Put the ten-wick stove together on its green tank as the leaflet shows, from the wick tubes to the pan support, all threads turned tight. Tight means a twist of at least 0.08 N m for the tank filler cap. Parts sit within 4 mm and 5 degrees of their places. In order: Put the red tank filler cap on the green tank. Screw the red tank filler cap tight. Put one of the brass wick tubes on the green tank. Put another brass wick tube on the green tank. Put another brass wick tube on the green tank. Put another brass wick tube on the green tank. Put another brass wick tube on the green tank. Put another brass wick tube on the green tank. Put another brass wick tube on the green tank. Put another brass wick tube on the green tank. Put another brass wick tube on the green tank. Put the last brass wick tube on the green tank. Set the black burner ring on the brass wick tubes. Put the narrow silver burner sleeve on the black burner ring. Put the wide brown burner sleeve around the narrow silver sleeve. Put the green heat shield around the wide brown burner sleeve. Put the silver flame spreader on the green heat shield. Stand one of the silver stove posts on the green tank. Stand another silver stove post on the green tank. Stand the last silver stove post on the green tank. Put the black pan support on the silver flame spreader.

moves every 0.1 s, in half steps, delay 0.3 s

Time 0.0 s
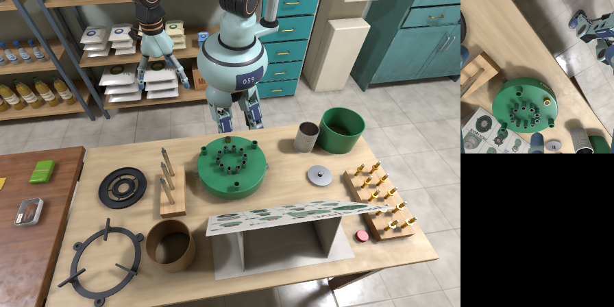C552 R445615416500600500586500551142t500418647i571541647m429541647e491502471

hold
B504501500
B514505500
B528509500
B540513500
B549517500
B555519500
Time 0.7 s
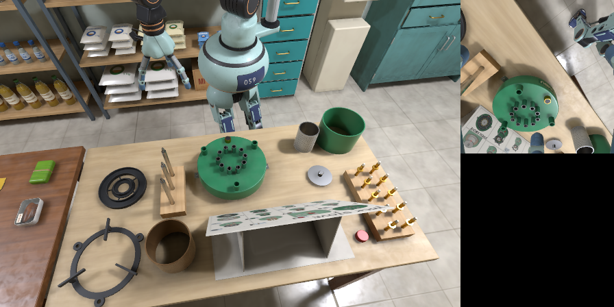C552 R447615414500600500586500551142t500418647i571541647m429541647e493502469

B557519500
B555518499
B547515499
B539513500
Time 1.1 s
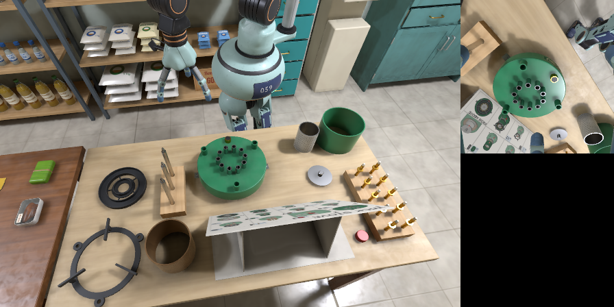C552 R466615399500600500586500551142t500418647i571541647m429541647e510502456

B526509500
B512504500
hold
hold
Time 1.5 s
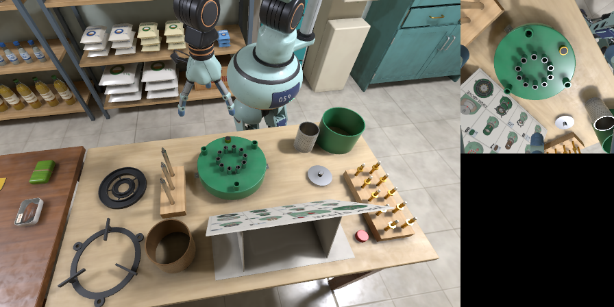C552 R482615385499600500586501551142t500418647i571541647m429541647e527502441

hold
hold
hold
hold
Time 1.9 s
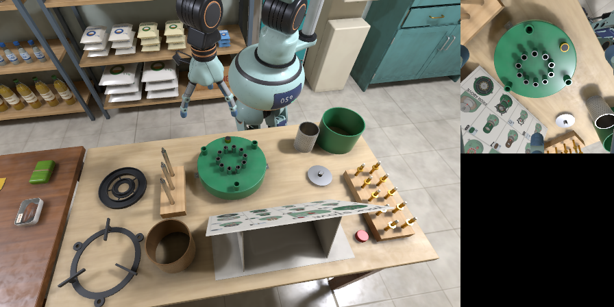C552 R483615385500600500586500551142t500418647i571541647m429541647e529502439

hold
R511488494500506500500t500508500i493496500m507496500
R528478485500514500500t500512500i490494500m510494500
R547486477500524500500t500511500i491495500m509495500
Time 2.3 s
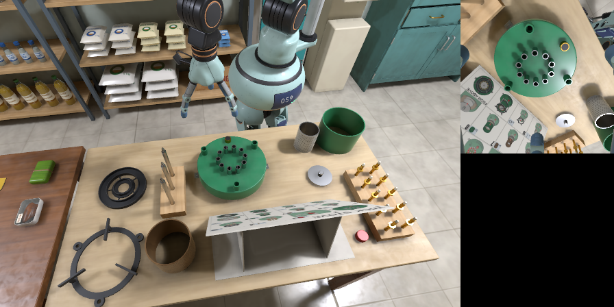C552 R483615384500600500586500551142t500418647i571541647m429541647e529502439

R561498468500534500500t500508499i491495499m509495499
R567506463500538498500t500506500i491495500m509495500
R567508463500538498500t500505500i491495500m509495500
R567508465500536498500t500506500i490494500m510494500
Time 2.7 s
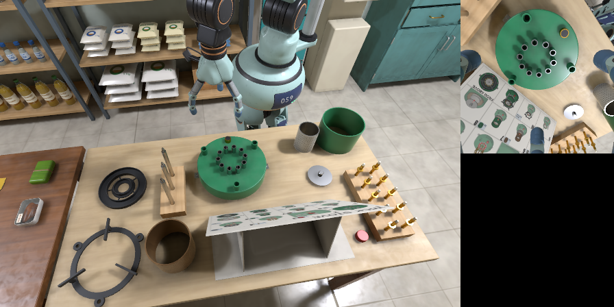C552 R491613381499600500592501539123t500431647i560535647m440535647e532501440

R567506465498536498500t500507500i490494500m510494500
R567506463498538498500t500508500i490494500m510494500
R567508465500538500500t500508500i490494500m510494500
R569508465500538500500t500508500i490494500m510494500
